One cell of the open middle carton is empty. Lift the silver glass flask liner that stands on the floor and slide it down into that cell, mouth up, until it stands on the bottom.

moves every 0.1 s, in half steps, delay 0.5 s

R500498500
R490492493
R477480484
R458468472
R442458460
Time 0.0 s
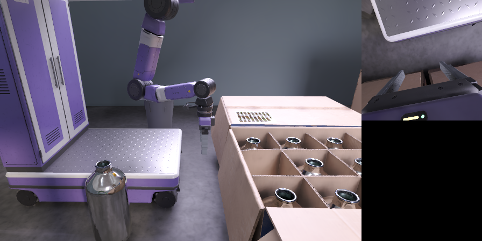C521 R520622479500600500503500600110e447563521

R430452451
R425450449
R421452447
R421456447
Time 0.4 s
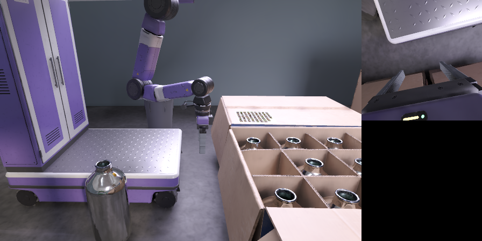C521 R515618476500600500503500600110e445563522

R420460446
R418462445e484494483
R419466443e460484464
R417468443e446476457
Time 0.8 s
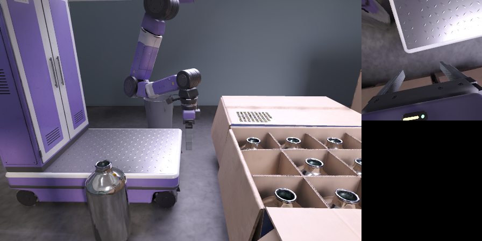C521 R497607463500600500503500600110e441561523

R415472442e437468457
R415476442e420452455
R413480441e404436454
R413482441e400422454
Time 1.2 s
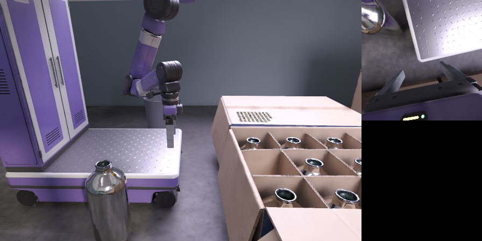C521 R481600453500600500503500600110e437559519

R413488441e403410458
R413492441e412402460
R415494442e436418468
R421496444
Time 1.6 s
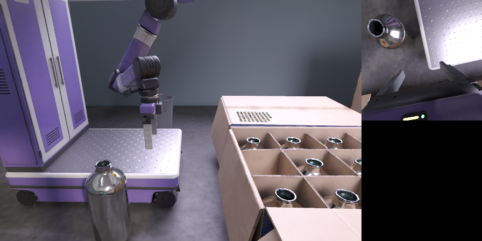C521 R463595440500600501503499600110e420549509

R433498455
R450498466
R470498480
R487498494
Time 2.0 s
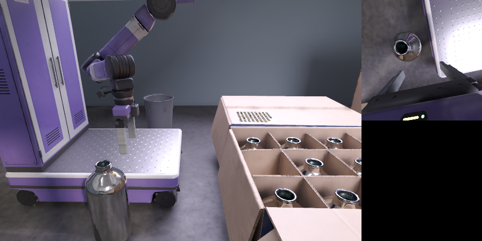C521 R444593427500600501503499600110e402530500

hold
hold
hold
hold
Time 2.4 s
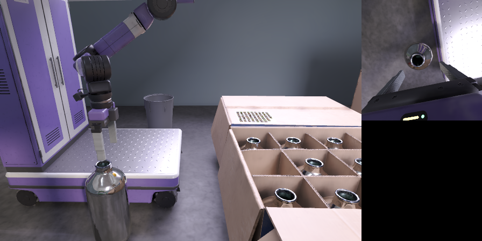C521 R433593419500600500503500600110e399526497

hold
R502498501
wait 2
R498500499
R490508493
R484516487
R486530488
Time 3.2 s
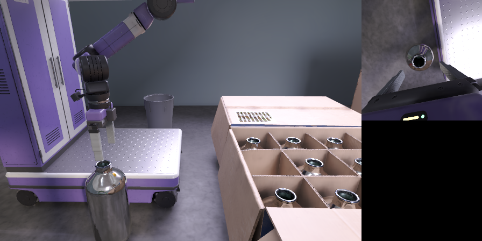C521 R433593419500600500503500600110e399526497

R490544493
R497550496
R498548499
R500538500
R500528500
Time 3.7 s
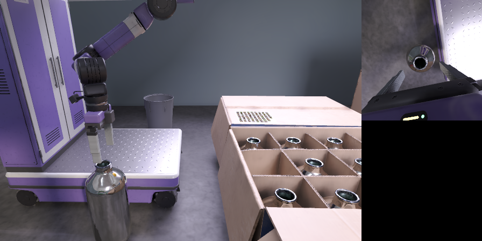C521 R430595417500600500503500600110e400526497

R500514500
hold
hold
R500498500500500500460
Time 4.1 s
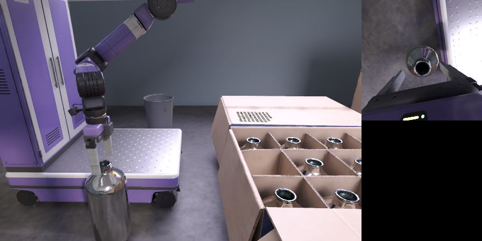C521 R430606417500600500503500600110e402530497

R500498500500500500460
R500498500500500500460
R500498500500500500460
R500498500500500500460
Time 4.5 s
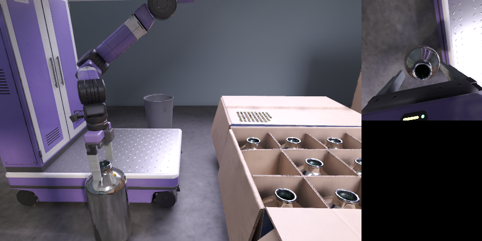C521 R430609417500600500503500600110e403531497

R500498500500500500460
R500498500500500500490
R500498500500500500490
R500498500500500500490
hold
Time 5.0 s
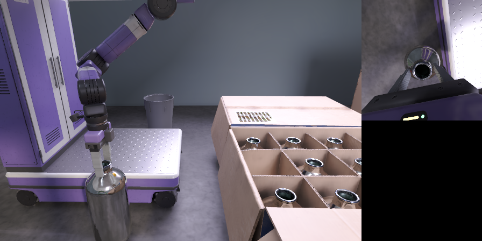C521 R430609417500600500503500600054e403531497

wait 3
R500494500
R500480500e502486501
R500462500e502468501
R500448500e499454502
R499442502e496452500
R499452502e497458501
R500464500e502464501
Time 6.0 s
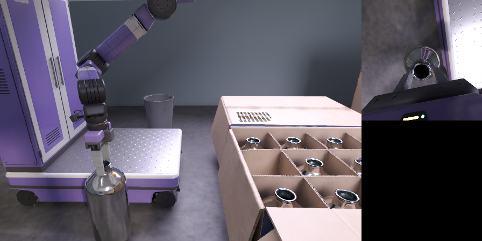C521 R430608417500600500503500600055e403530497

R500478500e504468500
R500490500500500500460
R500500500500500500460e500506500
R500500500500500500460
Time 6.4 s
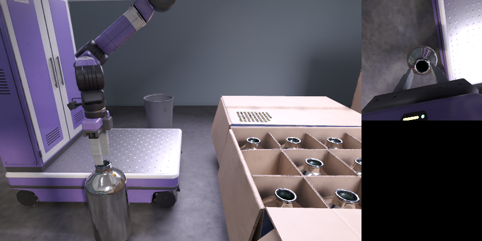C521 R429597417500600500503500600055e402520497

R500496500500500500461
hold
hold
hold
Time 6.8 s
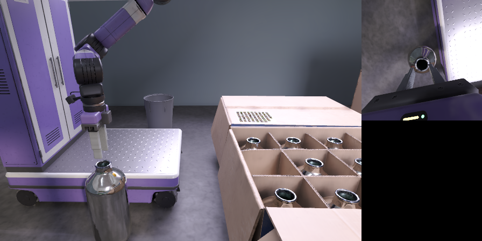C521 R429595417500600500503500600039e403516497

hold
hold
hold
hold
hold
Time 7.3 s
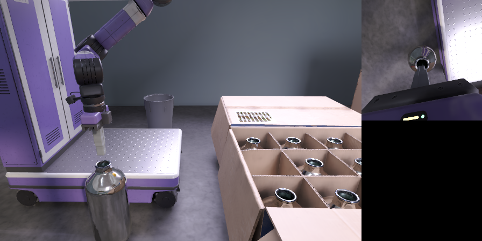C521 R429594417500600500503500600000e403517497

hold
R500498500500500500540
R500498500500500500540
R500498500500500500540
R500498500500500500540
R500498500500500500540
R500498500500500500540
R500498500500500500533
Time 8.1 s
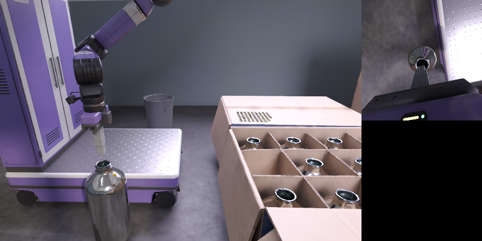C521 R429594417500600500503500600027e403517497

hold
hold
R500518500
R502538501
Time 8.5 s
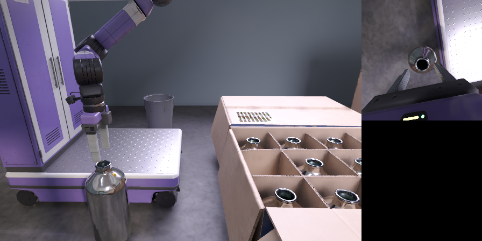C521 R429594417500600500503500600106e403517497

R502550501
R500554500
R500548500
R500536500
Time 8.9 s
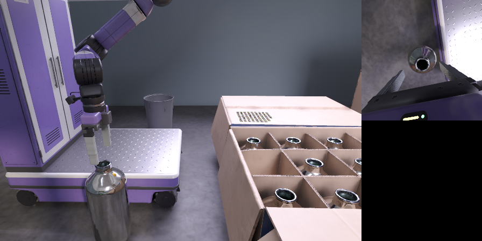C521 R429596417500600500503500600110e403517497

R500518500
R500504500
hold
R500498500498500499460
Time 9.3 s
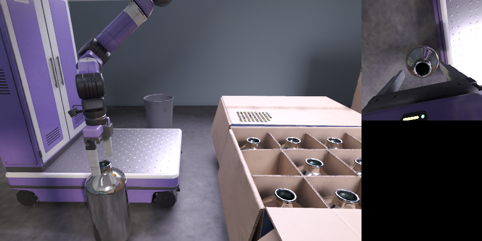C521 R430608417500600501503499600110e406521496

R500498500498500499460
R499498502500500500460
R500498500500500500460
R500498500500500500460
R500498500500500500460
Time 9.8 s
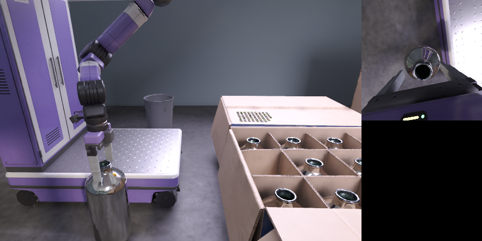C521 R430610416500600500503500600110e407522496

R500498500500500500490
R500498500500500500490
R500498500500500500490
hold
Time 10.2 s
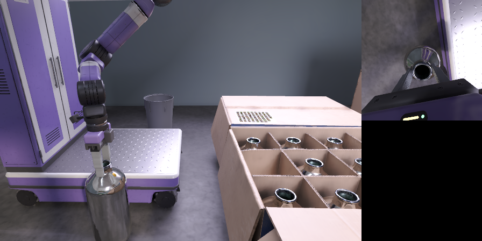C521 R429610417500600500503500600054e407522496

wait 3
R500490500
R500480500
R500468500
R500462500
R500462500
R500468500
R500480500
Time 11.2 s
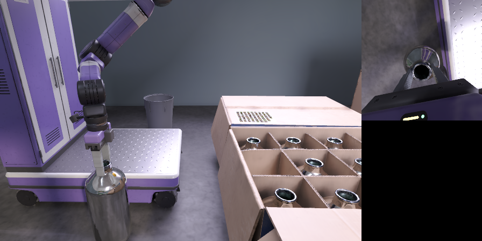C521 R430609417501600500503500600055e407521497

hold
hold
hold
hold
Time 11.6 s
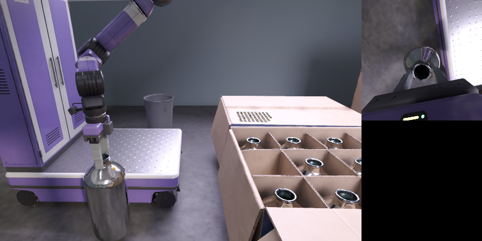C521 R430602417500600500503500600055e404519497

R500478500500504500500
R500460500500508500500
R498438499499514502500
R500424500499518502500
R501406498498518499500e487484500
R503394499498518499500
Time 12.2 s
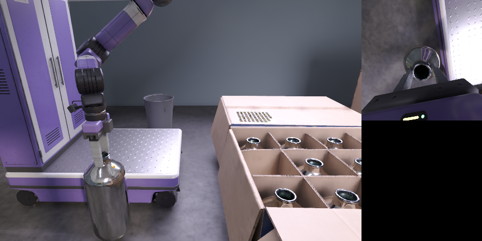C521 R430601417500600500503500600055e404518497

R503386499498520499500e472456488
R507386499498518499500e465438480
R512386499499518502500e463426477
R518388500499518502500e467422472
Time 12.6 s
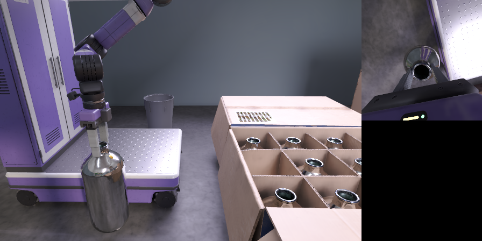C521 R430587417500600500515500599055e401515497

R525390499497518501500e480438470
R532392498498520499500e491454464
R542394497498520499500e497458456
R551400497497518501500e505458446
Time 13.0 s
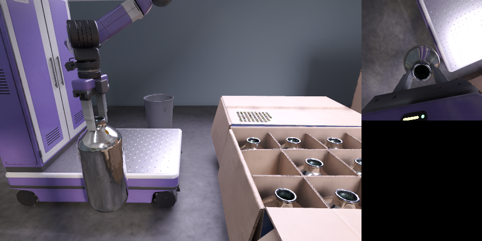C521 R431560417500600501530499595055e395503492

R562408498497518501500e510458440
R572416498500518500500e515458434
R584428498500518500500
R594438496497518501500
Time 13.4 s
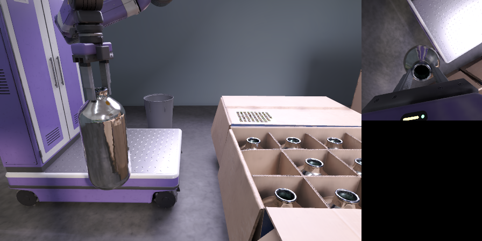C521 R438537416501600501544499590055e392491484

R600452497497520501500
R605464497498520499500
R606476498500518500500
R607482496500518500500
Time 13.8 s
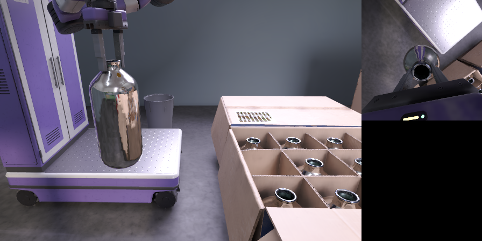C521 R451521416500600501555499584055e396482469

R609490497500518500500e574490425
R611494498498518499500
R611496498498520499500
R609494497499520497500
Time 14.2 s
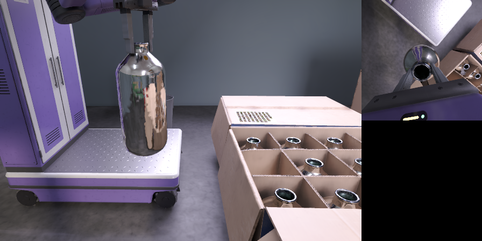C521 R476512415499600500568500573055e407475452

R609496497501518498500
R611494498500518500500e599496451
R611494498498518499500e607506457
R610494499498518499500e605504465
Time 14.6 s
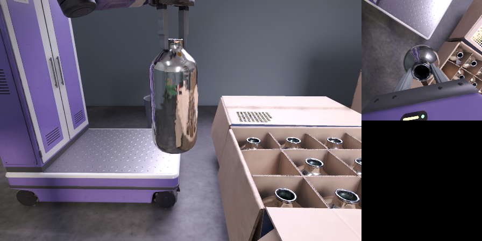C521 R501511414499600500578501563055e424472436

R608496499500518500500e599490472
R609494497500518500500e598484478
R609494497498518499500
R606494499498520499500
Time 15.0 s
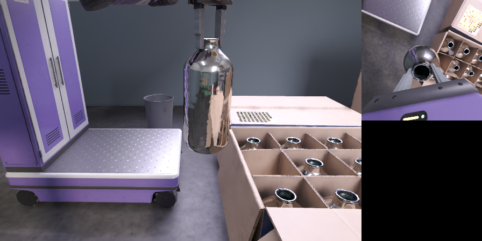C521 R522511413499600500585501552055e446471425

R592494499499520497500
R575494498499518497500
R555492497500514500500
R537492498500510500500
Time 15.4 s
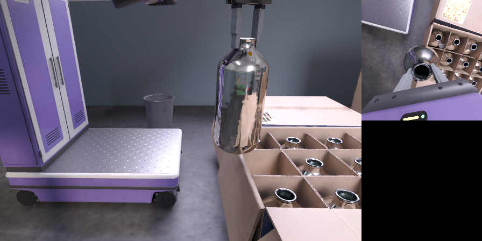C521 R546511413499600500592501540055e469469420

R518494500
hold
hold
hold
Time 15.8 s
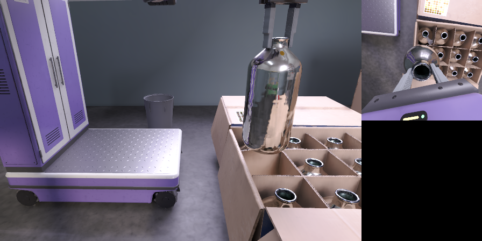C521 R565512412500600500597500526055e485466420

hold
hold
R497492501
hold
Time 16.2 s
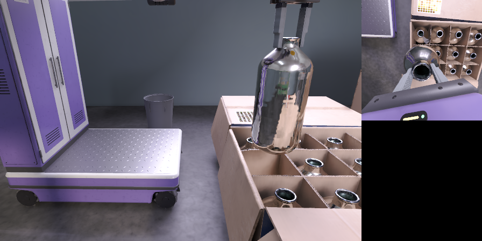C521 R569511412500600500597500523055e487466420

R497492501
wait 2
R487504494
R475516487
R479532489
R491544496e489536504
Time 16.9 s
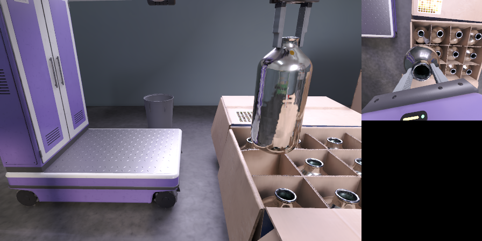C521 R568511412500600500597500523055e487466420

R497548501
R499544502
R499538502
R497534501
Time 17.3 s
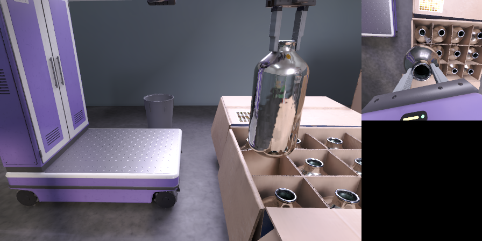C521 R565516410500600500597500523055e483469420

R499532502
R500532500
R500532500
R499532502
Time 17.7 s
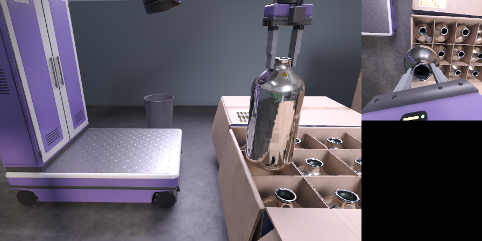C521 R565527410500600500597500523055e482476421

R499536502
R499542502
R499558502
R497574501
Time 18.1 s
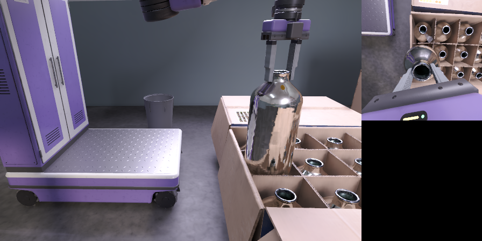C521 R565536410500600500597500523055e481480422

R499588502
R499594502
R499596502
R499596502
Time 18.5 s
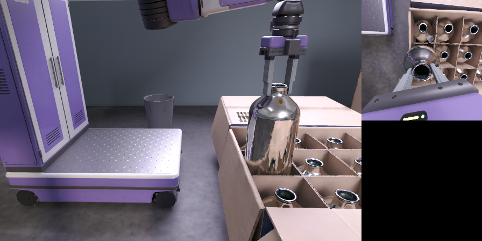C521 R565547410500600500597500523055e481486423

R499596502
R499594502
R497592501
R498588499
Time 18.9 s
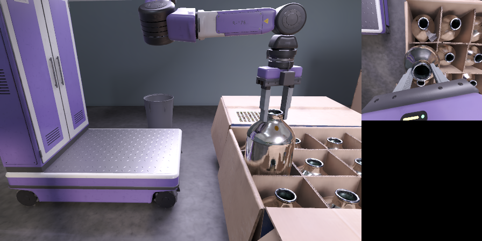C521 R565568410501600500597499523055e481497427

R498572499
R497554501
R497534501
R497520501
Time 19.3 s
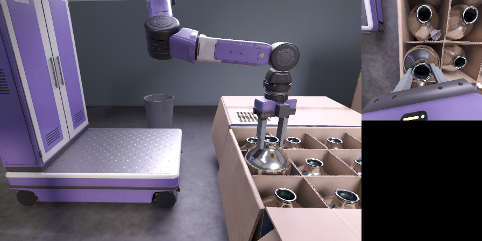C521 R565593410501600500597499523055e484506432

R498514499
R498510499
R497502501
hold
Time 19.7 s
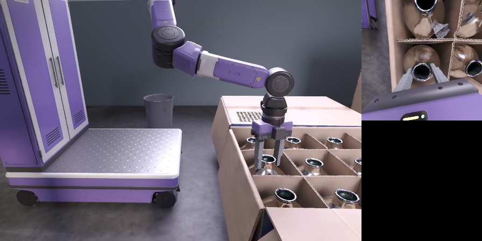C521 R565605410501600500597499523055e487512436

R497502501
hold
R497506501499500502531
R497502501
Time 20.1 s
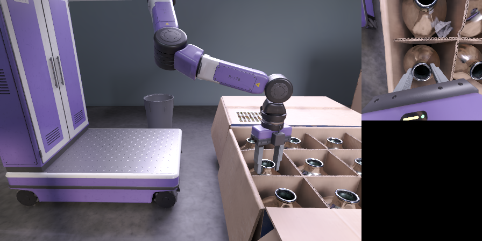C521 R565607410501600500597499523055e488512436

R497500501
hold
R499494502
R498474499
R500456500
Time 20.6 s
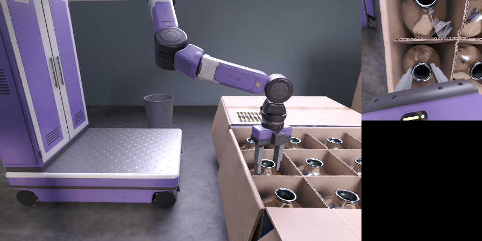C521 R565607410500600500597500523056e488512436

R500436500
R499420502
R500408500
R500406500
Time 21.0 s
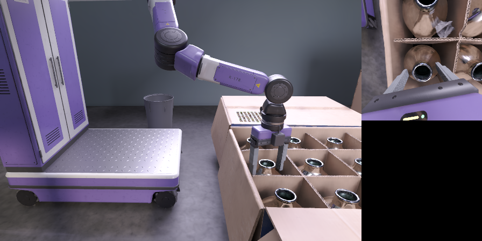C521 R565607410500600500597500523086e487512436

R500408500
R499418502
R499434502
R499454502
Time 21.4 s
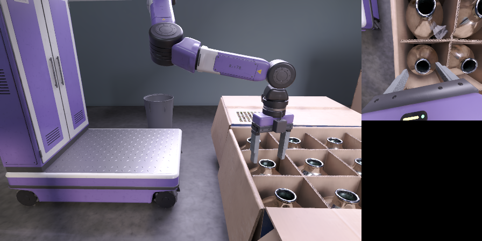C521 R565592410500600499597500523086e483506432

R500474500
hold
hold
hold
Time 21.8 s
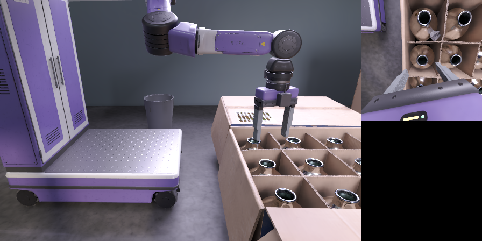C521 R565574410500600499597500523086e481499428

hold
hold
hold
R502498501
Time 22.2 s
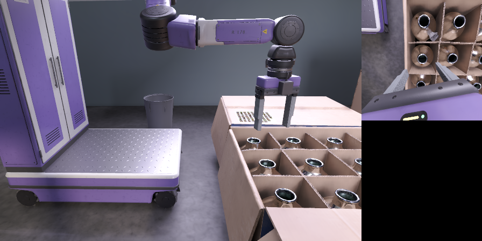C521 R565569410500600500597500523086e481497427

hold
hold
hold
hold
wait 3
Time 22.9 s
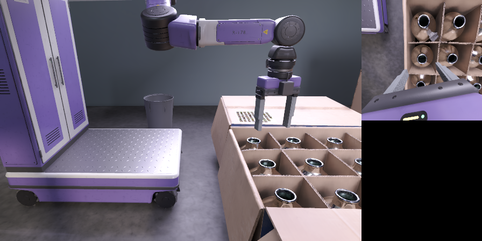C521 R565570410500600500597500523086e482497427

hold
hold
hold
hold
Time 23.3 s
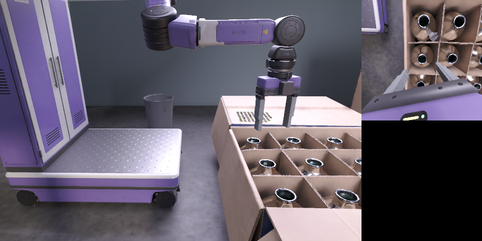C521 R565570410500600500597500523086e482497427

hold
hold
hold
hold
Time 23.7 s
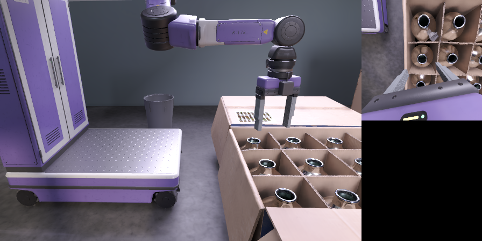C521 R565570410500600500597500523086e482497427

done
